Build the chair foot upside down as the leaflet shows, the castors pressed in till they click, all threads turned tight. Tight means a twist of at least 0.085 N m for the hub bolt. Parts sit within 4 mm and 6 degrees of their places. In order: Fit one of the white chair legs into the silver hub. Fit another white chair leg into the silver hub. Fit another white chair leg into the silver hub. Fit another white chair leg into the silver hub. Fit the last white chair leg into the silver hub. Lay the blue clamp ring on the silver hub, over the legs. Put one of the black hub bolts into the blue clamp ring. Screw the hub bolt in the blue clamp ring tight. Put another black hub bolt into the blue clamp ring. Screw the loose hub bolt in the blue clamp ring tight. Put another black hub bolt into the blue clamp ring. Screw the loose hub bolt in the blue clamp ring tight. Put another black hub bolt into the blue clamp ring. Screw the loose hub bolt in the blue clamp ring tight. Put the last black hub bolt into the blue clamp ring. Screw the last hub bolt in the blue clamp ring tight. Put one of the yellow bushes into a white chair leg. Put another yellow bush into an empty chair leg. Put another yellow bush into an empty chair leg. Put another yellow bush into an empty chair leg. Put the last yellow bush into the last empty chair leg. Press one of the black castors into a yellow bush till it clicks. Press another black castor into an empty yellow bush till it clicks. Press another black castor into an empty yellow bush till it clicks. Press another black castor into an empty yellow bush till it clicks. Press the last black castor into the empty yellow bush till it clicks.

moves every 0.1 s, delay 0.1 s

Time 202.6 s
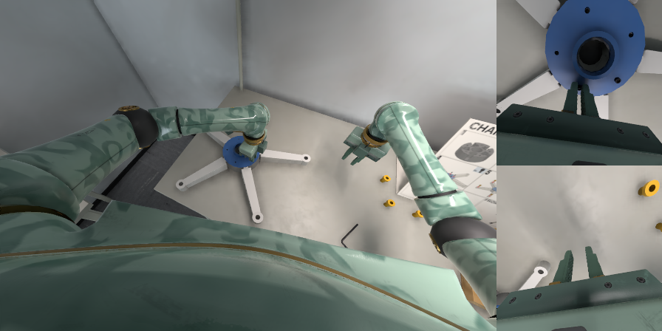C562 R593632327501600500575500434024e606586256 L503640332499600499557501582008e435572312

L499500500500560500500
L499500500500560499500
L499500500500558499500
L499500500500555500500
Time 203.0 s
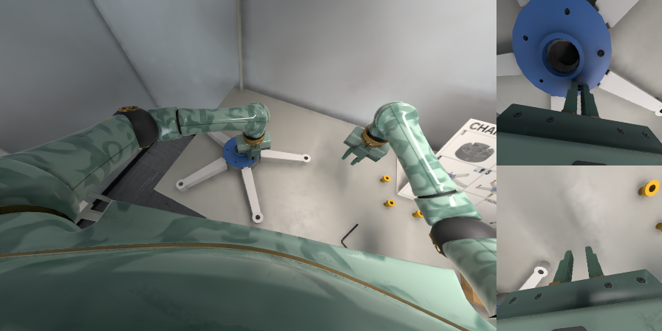C562 R593632327501600500575500434024e606586256 L503640332499600499600501510008e435572312

L499500500500536500500
hold
hold
hold
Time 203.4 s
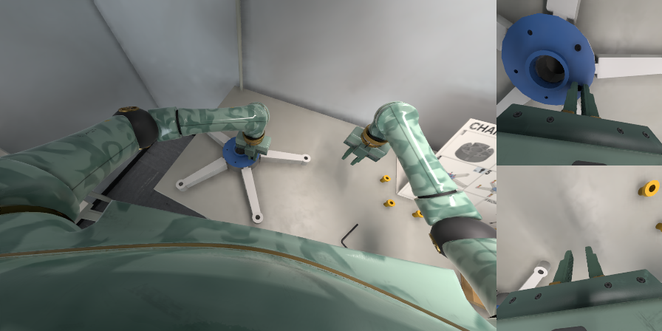C562 R593632327501600500575500434024e606586256 L503640332499600499595500469009e435572312

L499500499500520500500
L499500499500536500500
L499500500500528500500
L499500500500512500500
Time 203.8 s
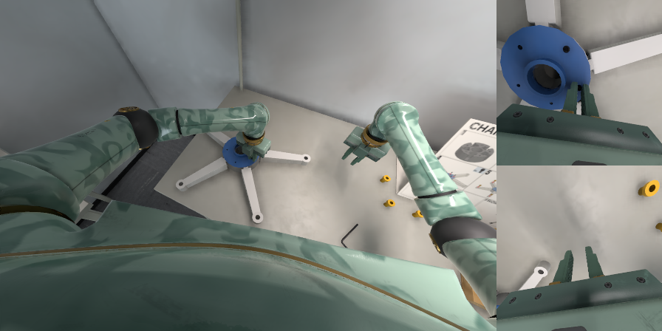C562 R593632327501600500575500434024e606586256 L503640332499600499581500441009e435572312

hold
hold
L499500500501519500500
L499500500501535500500
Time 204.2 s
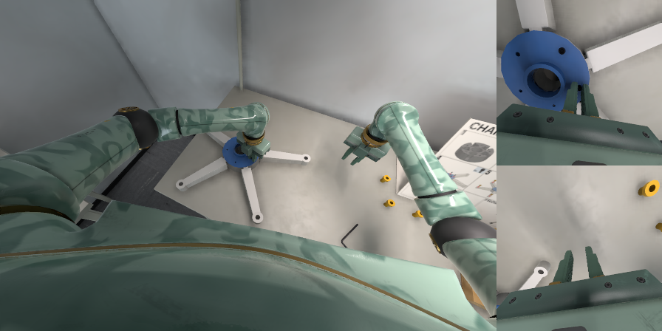C562 R593632327501600500575500434024e606586256 L503640332499600499571500430009e435572312

L499500500500527500500
L500500500500511500500
hold
hold
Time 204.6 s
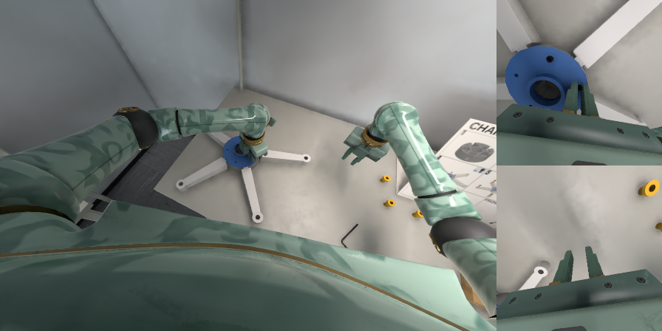C562 R593632327501600500575500434024e606586256 L503640332499600500552500414008e435572312

L500500500500519500500
L500500500500535500500
L499500500500528500500
L499500500500511500500
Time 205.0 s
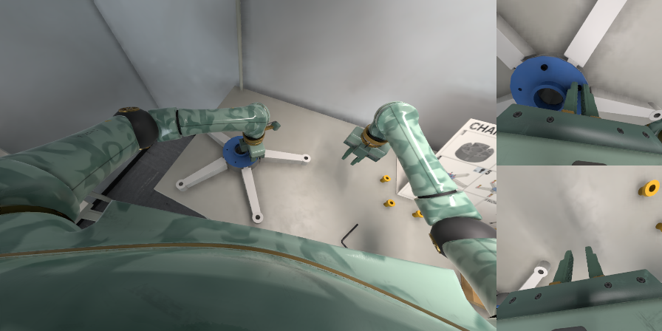C562 R593632327501600500575500434024e606586256 L503640332499600500524500403009e435572312

hold
hold
L500500500500520500500
L500500500500536500500
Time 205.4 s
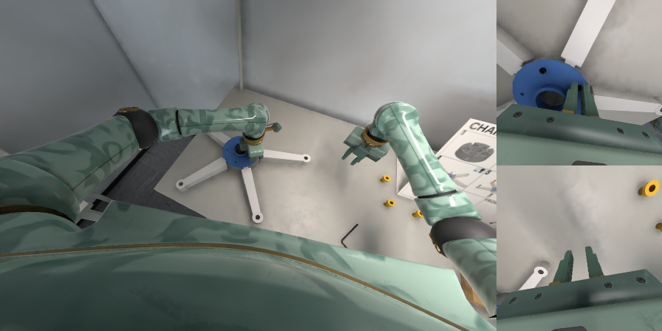C562 R593632327501600500575500434024e606586256 L503640332499600500510500401009e435572312

L500500500500528500500
L500500500500511500500
hold
hold
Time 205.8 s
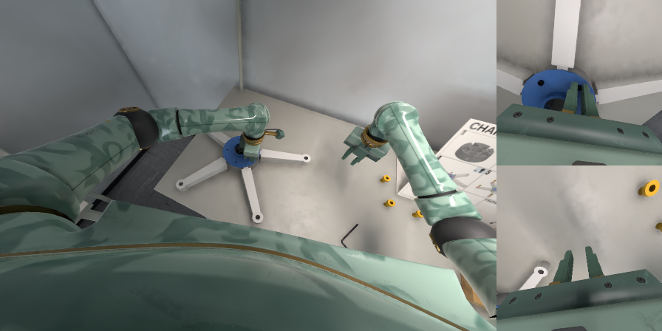C562 R593632327501600500575500434024e606586256 L503640332499600500485499401009e435572312

L500500500500500500515
hold
hold
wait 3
R500490500 L500488499
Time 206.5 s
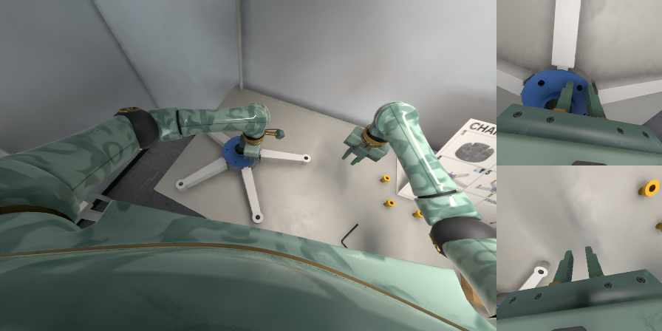C562 R593632327501600500575500434024e606586256 L503640332499600499485499401024e435572312

R500481499 L500477499500497500500
R500478499 L502473500500486500500
R499482500 L504478500500475500500
R500489500 L507483499500465500500
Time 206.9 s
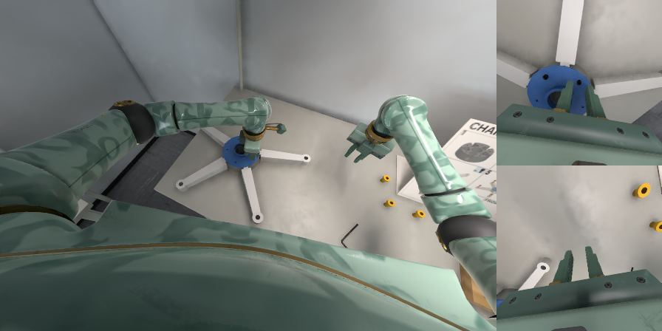C562 R593625326501600501575500434024e609583257 L504631332499600500498500400024e435567314

L508488499500458500500
L509492499500452500500
L510495499500450500500
L510496499500450500500
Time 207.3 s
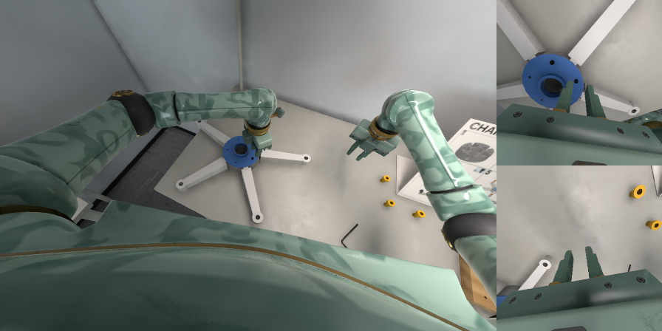C562 R593623326501600501575500434024e610582257 L506627332499600500550500413024e437564316

L510496499500449500500
L510497499500449500500
L510496499500449500500
L509496499500449500500
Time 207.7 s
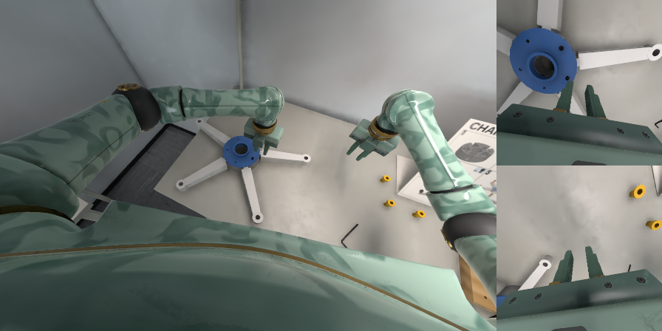C562 R593623326501600501575500434024e610582257 L511626332500600500597500478024e442561317

L509497499500449500500
L510497499500449500500
L510497499500451500500
L509496499500453500500
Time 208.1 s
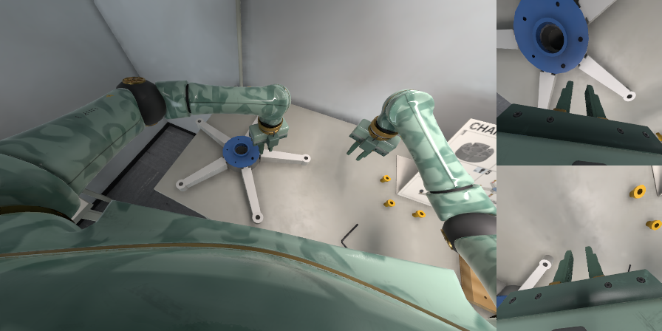C562 R593623326501600501575500434024e610582257 L516624331500600500587500549024e446558318

L508496499500456500500
L506497499499466500500
L504498500499477500500
L502499500500489500500
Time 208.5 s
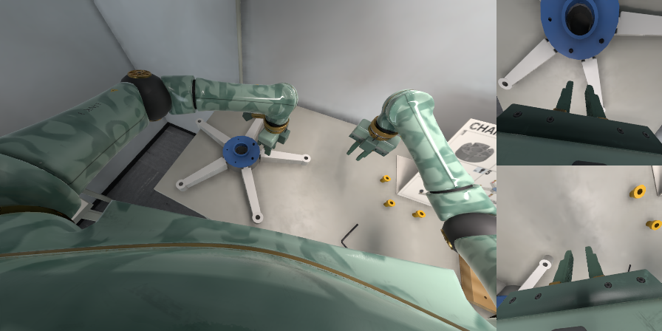C562 R593623326501600501575500434024e610582257 L518623331500600500551500586024e448556319

hold
hold
hold
hold
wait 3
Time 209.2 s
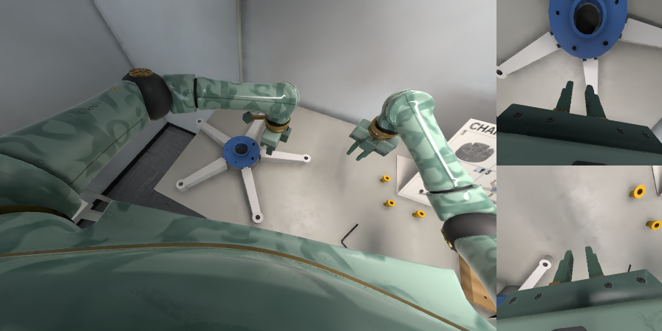C562 R593623326501600501575500434024e610582257 L519623331500600500542500591024e449556319

B500499498
B501494492
R501500499 B502488483
B503482473
B503476463
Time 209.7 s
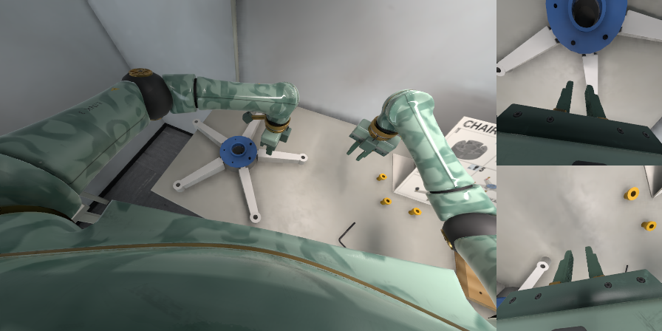C562 R594623326501600501575500434024e610582257 L519623331500600500542500591024e450556319

B503471455
B504465447
B505461440
B505455432
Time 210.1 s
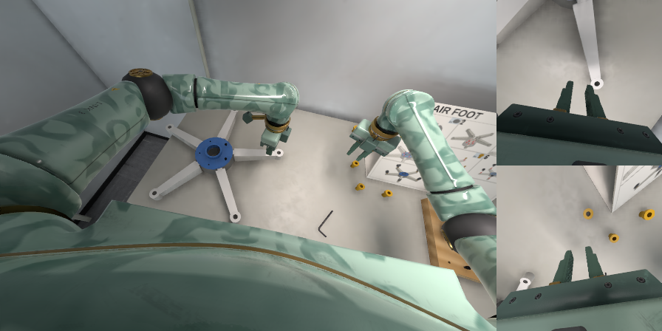C562 R593623326501600501575500434024e610582257 L519623331500600500542500591024e449556319

B505452428
B505448423
B505446419
B505445418
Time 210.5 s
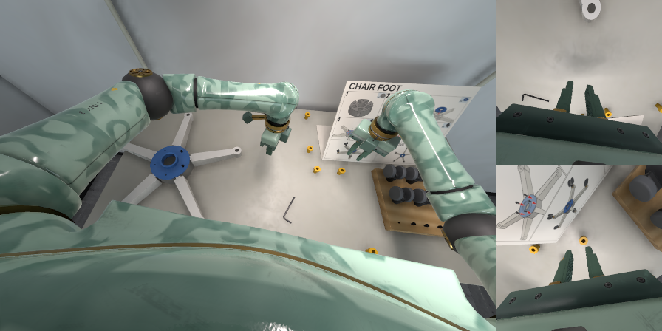C562 R593623326501600500575500434024e614582253 L519623331500600500542500591024e455556320

B505444415
B505443414
B504444416
B505446419
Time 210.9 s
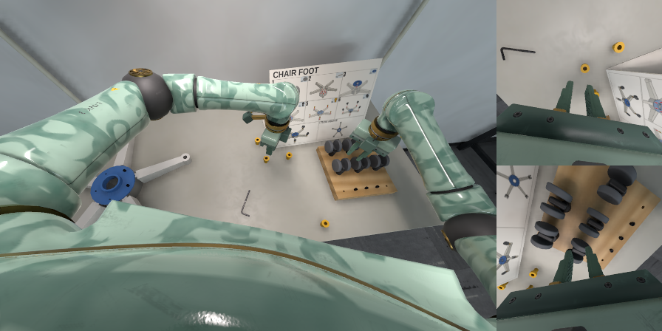C562 R593623326500600500575500434024e613582253 L519623331500600500542500591024e454555320

B505448422
B505451426
B504454430
B504459438
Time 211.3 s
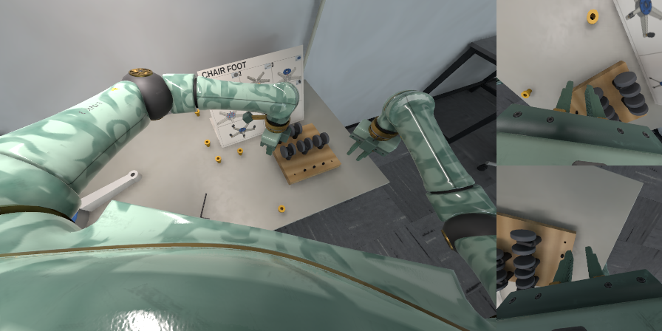C562 R593623326500600500575500434024e612582254 L519623331500600500542500591024e453555320

B504463445
B504468451
B504474461
B503479469
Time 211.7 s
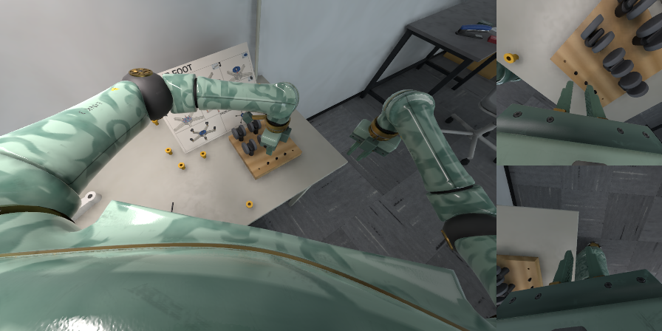C562 R593623326500600501575500434024e611582256 L519623331500600500542500591024e451555320

B502486479
B501493488
hold
hold
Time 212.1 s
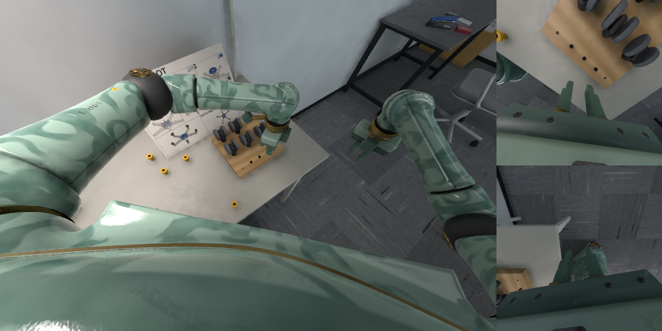C562 R593623326500600501575500434024e609582257 L519623331500600500542500591024e448555319

hold
hold
hold
hold
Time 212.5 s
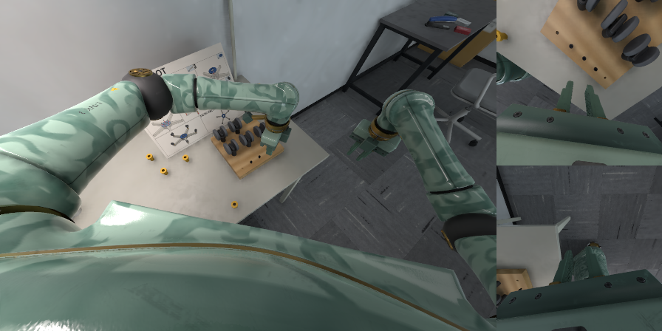C562 R593623326501600501575500434024e609582257 L519623331500600500542500591024e449556319

L497511503500499500500
L496523506500498500500
L495527506500498500500
L496522505
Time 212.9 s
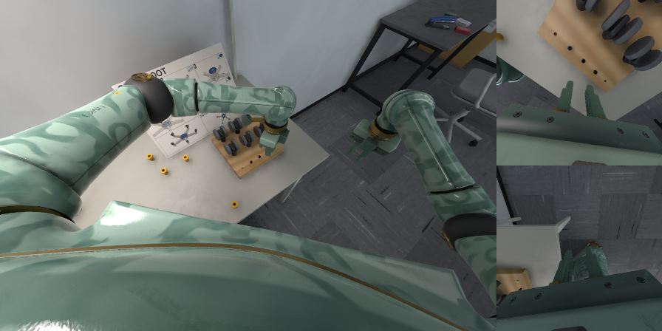C562 R593623326501600501575500434024e610582257 L518629333500600500541500591024e449560317

L497513503
hold
hold
hold
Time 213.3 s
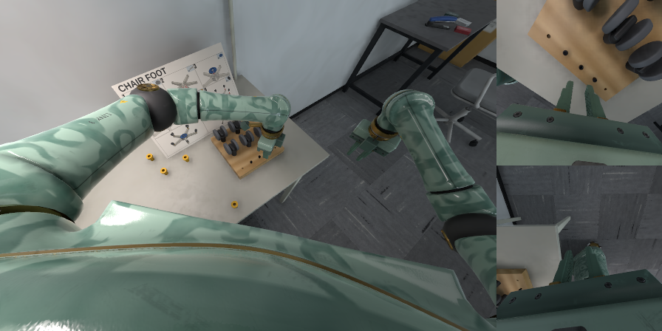C562 R593623326501600501575500434024e610582257 L517634334500600500540500592024e449562317

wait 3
L493505502500499500500
L487510504
L485513504
L487511504
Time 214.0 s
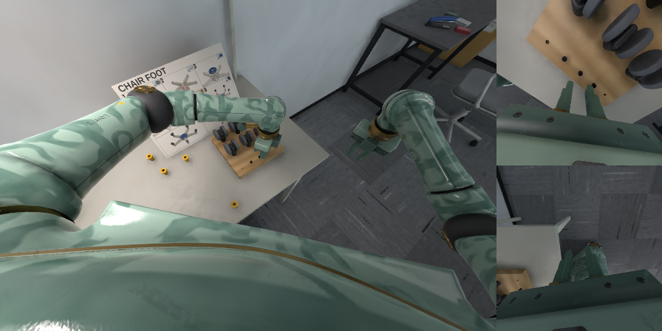C562 R593623326501600501575500434024e610582257 L513638335500600500539500592024e446564316

L492510503
L495510502
L497510500
L499509500
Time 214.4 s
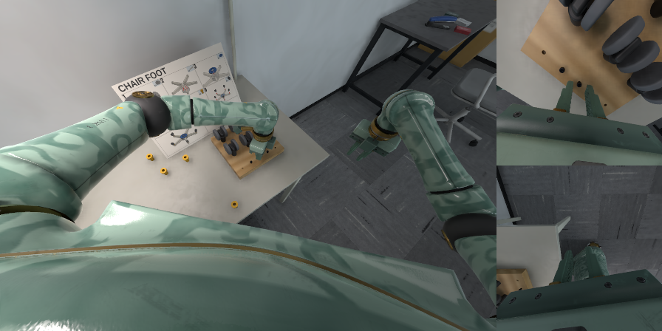C562 R593623326501600501575500434024e610582257 L510642336500600500539500592024e444566315

L500506499
hold
hold
hold
L500499500500500500476
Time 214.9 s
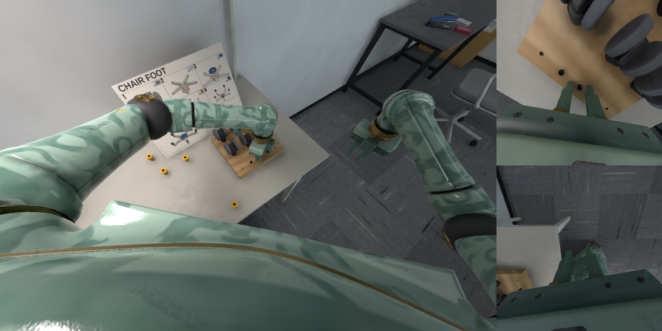C562 R593623326501600501575500434024e610582257 L510644336500600500539500592024e445567315

hold
hold
hold
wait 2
R489501502500493500500 L499490499
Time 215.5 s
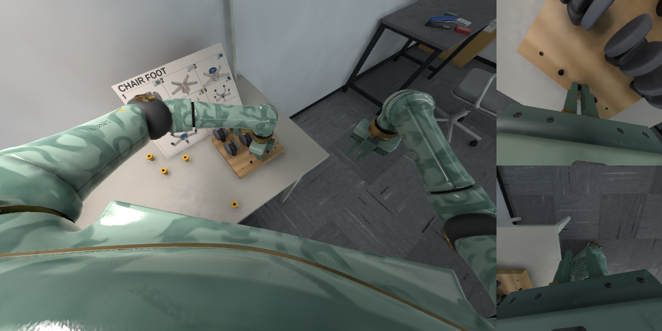C562 R593623326501600501575500434024e610582257 L510644336500600500539500592008e445567315

R476503505500484500500 L497480497
R461505509500474500500 L491478490
R451506512500467500500 L485483480
R445507513500464500500e466510522 L478489471
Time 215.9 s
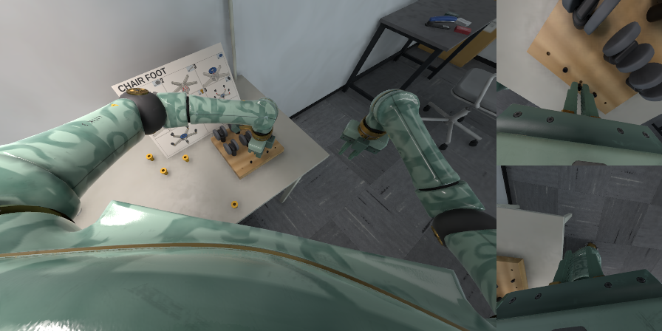C562 R584625328500600500588500452024e605584261 L509637334500600500539500592008e441563316

R442507513500462500500e462510522 L472494465
R442507513500462500500 L468500460
R442507514501461500500 L466504457
R441507514501461500500 L467505457
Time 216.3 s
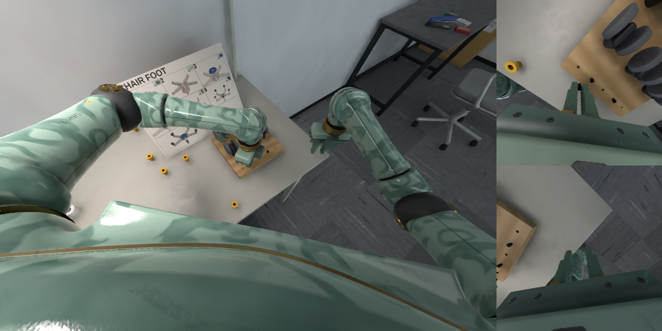C562 R561628334500600500600500504024e590587270 L498634321500600501539499592008e428562316

R441507513501461500500 L471505461
R441507513500461500500 L478504470
R443507514500462500500 L485503481
R446507514501464500500 L492502490
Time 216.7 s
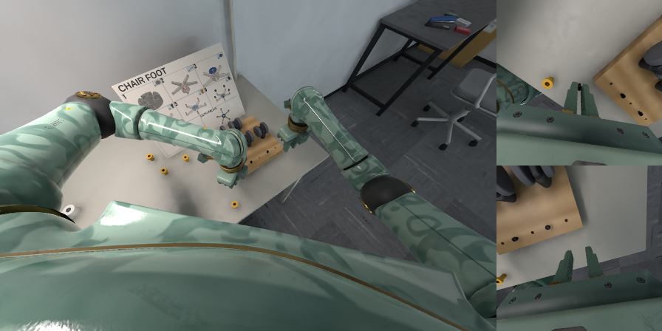C562 R533632340501600499577500563024e569584281 L486636304500600500539500592008e416564312

R452506512501467501500
R463504509501475501500
R475503506501483501500
R488501503501492500500
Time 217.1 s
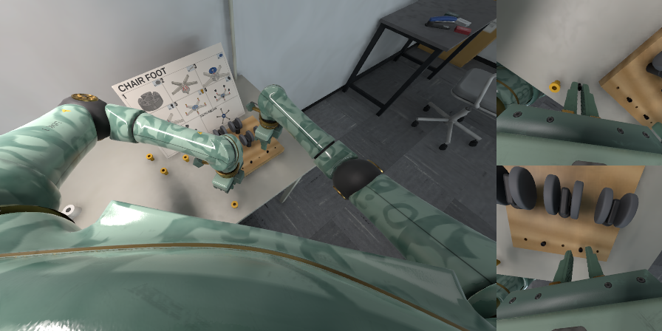C562 R515634344501600500544500590024e555579286 L485637303500600500539500592008e416564311

hold
hold
R501500500500500501500
hold
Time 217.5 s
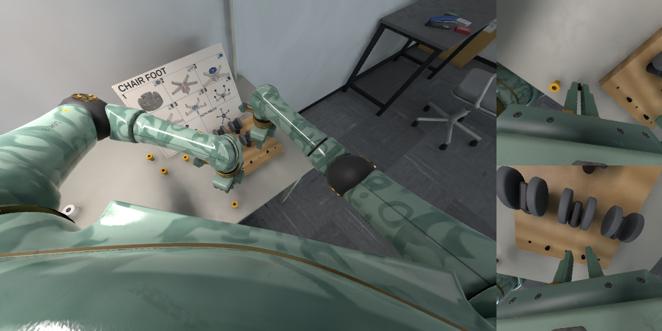C562 R513635345501600500540500592024e554579286 L485637303500600500539500592008e416564311

hold
R500500499
hold
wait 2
R508504497
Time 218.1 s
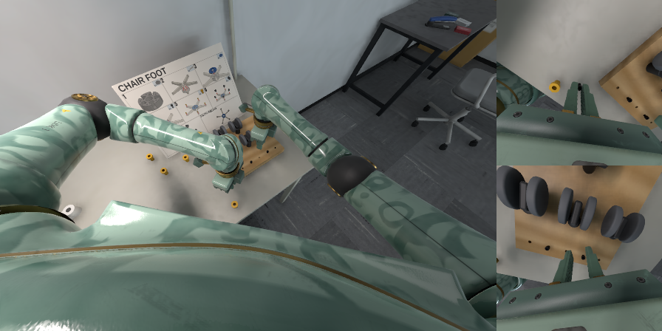C562 R513635345500600500540500592024e555579286 L485637303500600500539500592008e416564311

R515509494
R516511493
R513509495
R509509496
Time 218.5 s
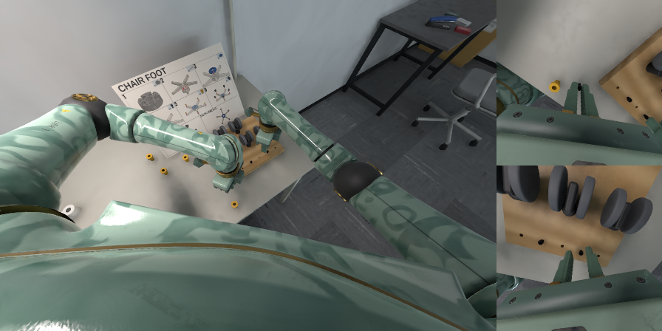C562 R518638343500600500540500592024e559582284 L485637303500600500539500592008e415564311

R505509497
R503510498
R501510499
R500506500
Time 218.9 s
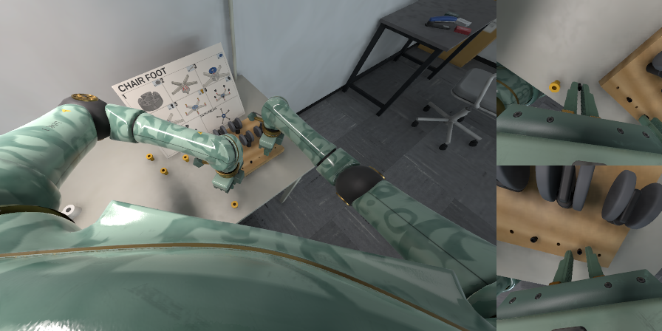C562 R520643342500600500540500592024e561583282 L485637303500600500539500592008e415564311

hold
hold
R500499500500500500476
hold
hold
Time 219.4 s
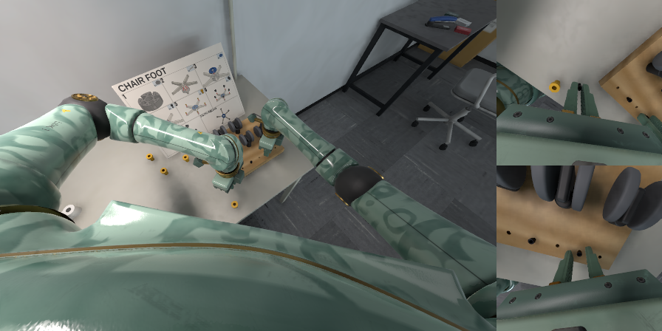C562 R520643342500600500540500592009e560583282 L485637303500600500539500592008e416564311

hold
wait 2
R500488499500499500500 L500489499
R500477499500496500500 L500478499
R501473498500486500500 L500469500
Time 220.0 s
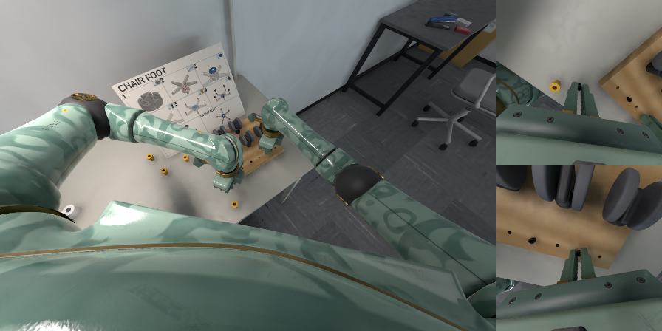C562 R520640342500600500539500592008e562583283 L485634302500600500539500592008e415561312

R501476497500474499500 L500466500
R501481497500464499500 L500470500
R502485497499457500500 L500479499
R502489496499452500500 L500489499
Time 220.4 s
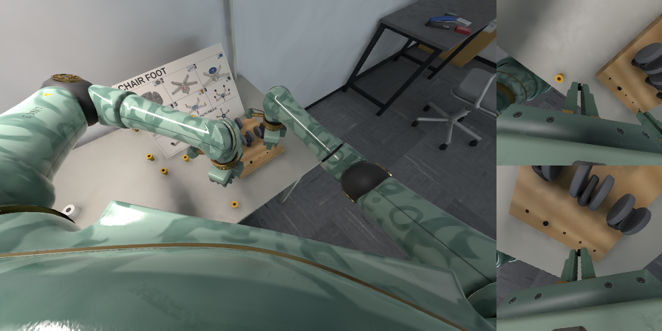C562 R520631341500600501499499600008e565581284 L485622303500600500539500592008e415554315

R502491496500449500500
R502492496500449500500
R502492495500449500500
R502492495499449500500
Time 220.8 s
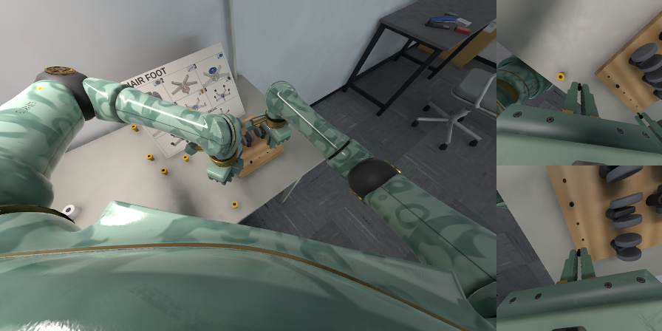C562 R521627340500600500432500574008e568580285 L485620303500600500539500592008e415553315

R502492496500448500500
R502492496500448500500e504500499
R502492495500448500500
R502493496500449500500
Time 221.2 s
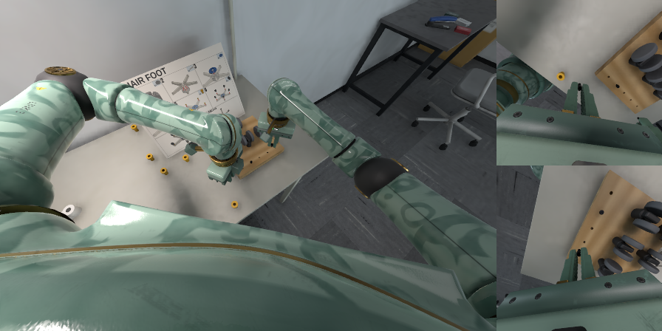C562 R522625338500600500401500516008e570579285 L485620303500600500539500592008e415553315

R502493496500449500500
R502493496499452500500
R502493496499456500500
R501495497500466500500e500501499
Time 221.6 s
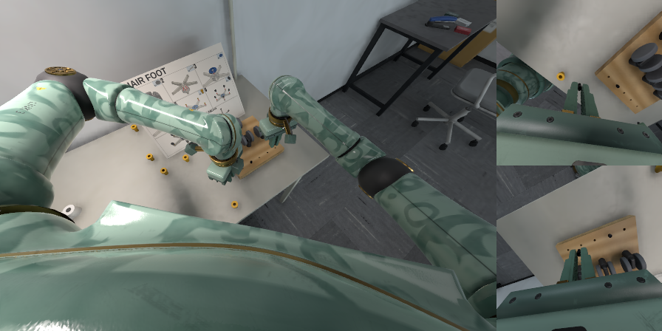C562 R523621337500600500420500440008e573578285 L485620303500600500539500592008e415553315

R501496498500477500500e499503498
R500498499500488500500e499502499
hold
hold
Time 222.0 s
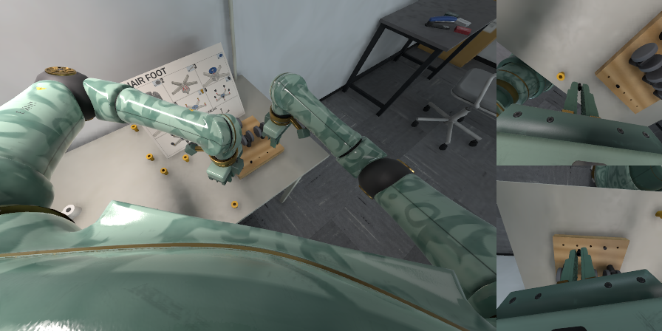C562 R523620336500600500441500420008e572579285 L485620303500600500539500592008e415553315

hold
hold
B499502502
B498506507
R499499499 B496510514
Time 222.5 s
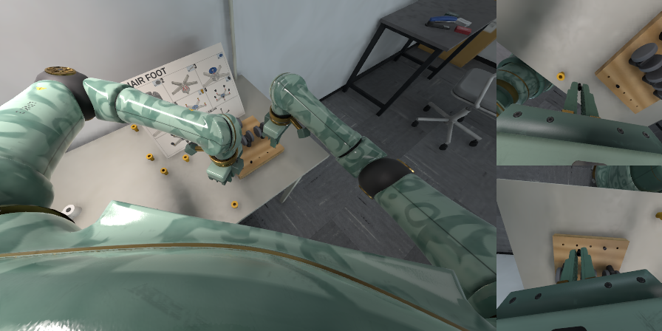C562 R523620336500600500441500419008e571579285 L485620303500600500539500592008e414553315

B494515520
B492519524
B490523530
B488527535
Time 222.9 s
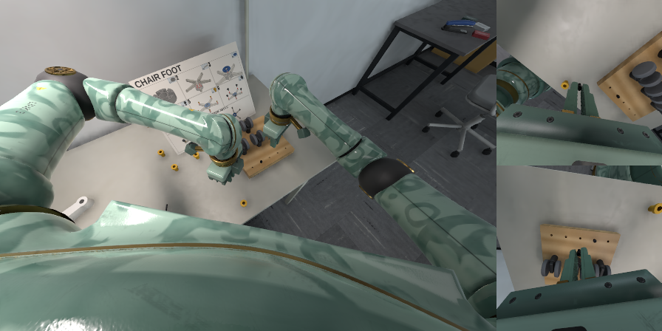C562 R523620336500600500441500419008e570579285 L485620303500600500539500592008e412553314

B486530540
B484534545
B483537548
B482539552
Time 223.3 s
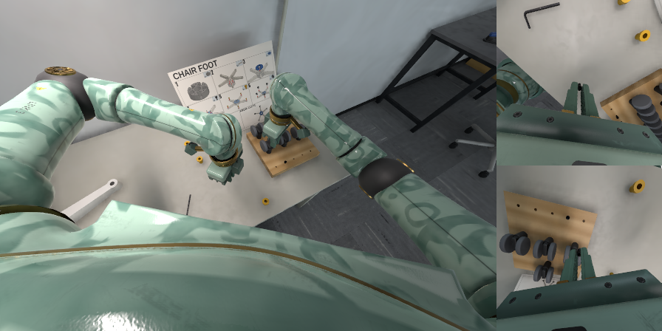C562 R523620336500600500441500419008e572579285 L485620303500600500539500592008e415553315

B481542555
B480544559
B478546561
B477547563
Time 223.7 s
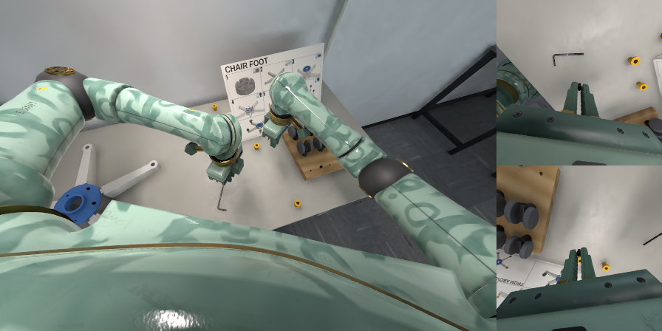C562 R523620336500600500441500419008e572579285 L485620302500600500539500592008e415553315

B477549564
B478549564
B477550566
B477548565
